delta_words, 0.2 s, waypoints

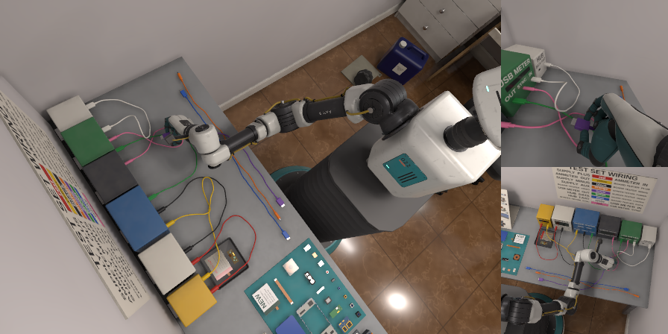R -96 1059 431, -39 91 -14, -35 -1 94, 7, tips 14 32 106, 18 62 109, 7 45 63, -10 43 55, -22 42 51. Base. Camera 1118, 18 94 30, 98 -18 0

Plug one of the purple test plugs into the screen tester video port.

R left 13 down 2 near 37 ccw 10 close 7t501507496i502488493m500499500r500499500l500500500 B500500500
